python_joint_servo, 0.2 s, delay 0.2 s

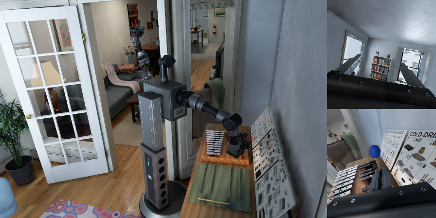R joints 21 84 -105 88 70 17 -98, 392 -572 222, 91 35 -21, 36 -93 0, 7. L joints 125 50 -4 55 -60 80 139, 175 491 1081, -63 -71 33, -75 66 -3, 110. Torso joints 860. Base. Camera -1086 -1409 1241, 57 71 -40, 76 -64 -6
right.servo_j([0.368, 1.465, -1.832, 1.539, 1.228, 0.305, -1.715])
right.gripper.move(0.007)
left.servo_j([2.182, 0.880, -0.070, 0.958, -1.049, 1.401, 2.423])
left.gripper.move(0.110)
torso.move(0.860)
base.move(0.000, 0.000, 0.000)

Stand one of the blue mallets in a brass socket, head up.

right.servo_j([0.353, 1.436, -1.830, 1.500, 1.243, 0.302, -1.702])
right.gripper.move(0.000)
